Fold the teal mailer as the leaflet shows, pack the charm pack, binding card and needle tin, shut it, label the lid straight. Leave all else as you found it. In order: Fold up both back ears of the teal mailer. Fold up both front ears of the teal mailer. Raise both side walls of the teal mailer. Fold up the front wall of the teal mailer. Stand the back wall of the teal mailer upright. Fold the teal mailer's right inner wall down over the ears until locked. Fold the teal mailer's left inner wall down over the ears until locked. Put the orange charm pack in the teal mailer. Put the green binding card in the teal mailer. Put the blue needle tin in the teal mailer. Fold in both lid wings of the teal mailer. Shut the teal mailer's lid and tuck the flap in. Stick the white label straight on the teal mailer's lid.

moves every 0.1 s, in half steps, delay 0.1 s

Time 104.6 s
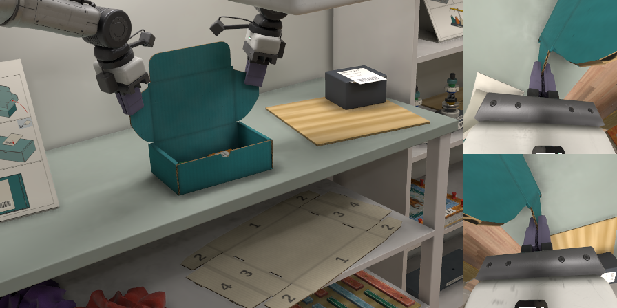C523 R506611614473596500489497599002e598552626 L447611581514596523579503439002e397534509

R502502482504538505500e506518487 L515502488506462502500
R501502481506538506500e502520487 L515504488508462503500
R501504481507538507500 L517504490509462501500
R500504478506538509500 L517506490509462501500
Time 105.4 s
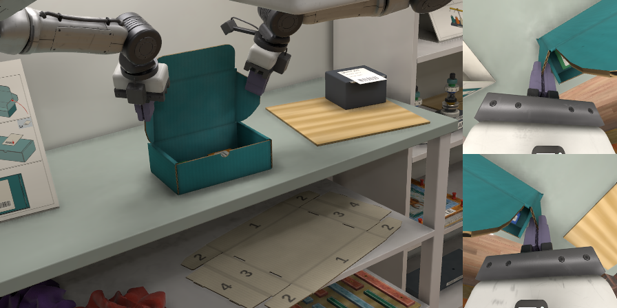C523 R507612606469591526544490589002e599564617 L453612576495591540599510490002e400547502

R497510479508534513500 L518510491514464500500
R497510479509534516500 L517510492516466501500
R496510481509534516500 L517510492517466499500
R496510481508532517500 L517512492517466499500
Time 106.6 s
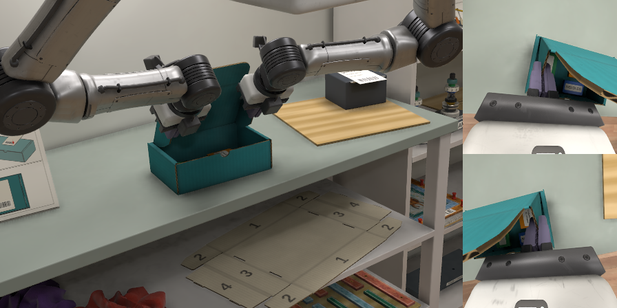C523 R505620595466566567591505542002e597585593 L464620572461566565583495555002e418573493

R508528488532498517500 L505528489530500520500e523524484
R509530489533494515500 L503530488529504522500e523522484
R508528491531494511518 L502528489526504522500e521520487
R506518494520496506500 L502516494515502513500
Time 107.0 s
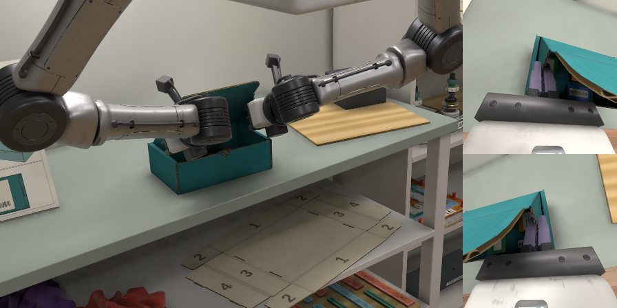C523 R506626593458544579589504545002e598587589 L465626570455544578585496552002e423577490

hold
R500502500 L499500502
hold
hold
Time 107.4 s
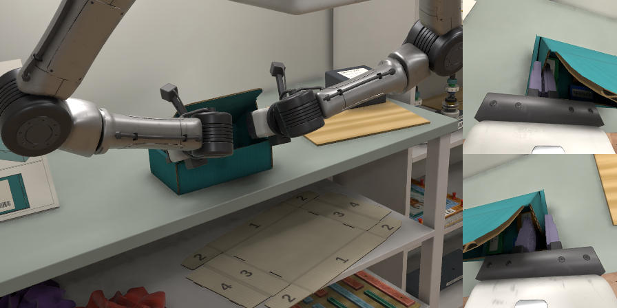C523 R506627592457541580589504546020e598587588 L465627569454542579586496552002e423578490

hold
hold
R529482474
R560468454
R581472472501496496500e568474507 L503500499502500501500
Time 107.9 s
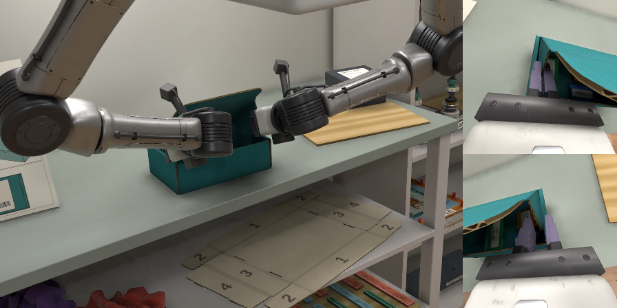C523 R512623587457541580589504546020e604587586 L465627569454541579585496552002e423578490

R579478512501492491500e571458531
R561474534504486483500e562450544
R541470532504480476500
R517460528505476472500
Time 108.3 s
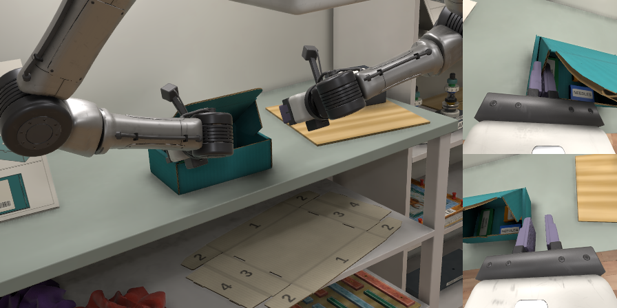C523 R526618591454545576583493555020e616577594 L465627569454541579586497552002e423578490

R502454526503474471500
R492450523503476471500
R488450521505476472540e493464546
R487450520505476472540
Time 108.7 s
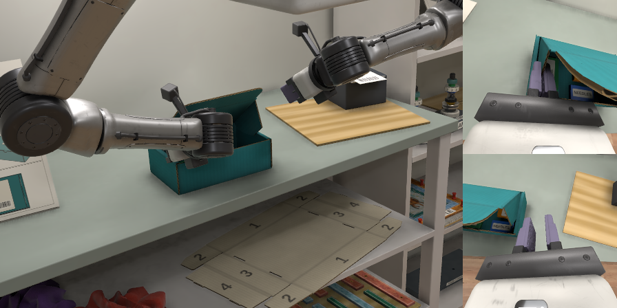C523 R525607596451554569568475569020e618569604 L465627569454541579586497552002e423578490

R487450523505476472540
R482450519505476472540
R477452516505476472540
R467460509503476471540
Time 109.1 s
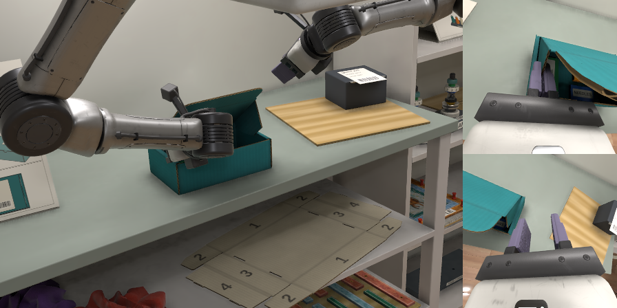C523 R521597601451562562548460578047e614562613 L465627569454541579586497552002e423578490

R457470503503476471540e442486540
R447482496503476473538
R445494489503476473500
R443502484503476471500
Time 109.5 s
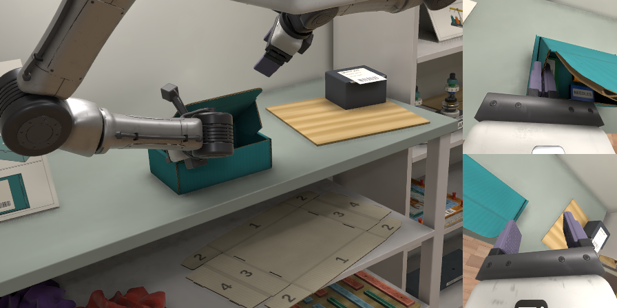C523 R511592600455570555524450583083e600561619 L465627569454541579586497552002e423578490

R445504482503476471500
R443504484503474471500
R446506483505474472500e416492514
R446504483505476472500
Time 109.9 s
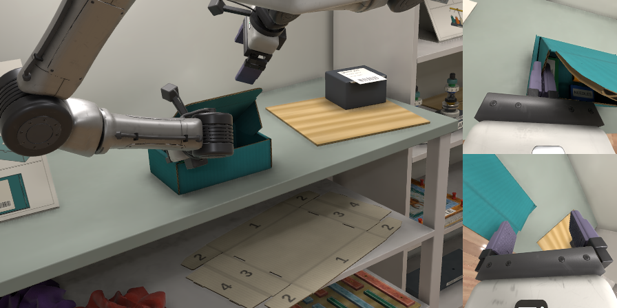C523 R499593596461578549496446584094e582561622 L465627569454541579586497552002e423578490

R446504483503476471500
R446510480503476471500
R450516478503476473500
R457530474502478475500
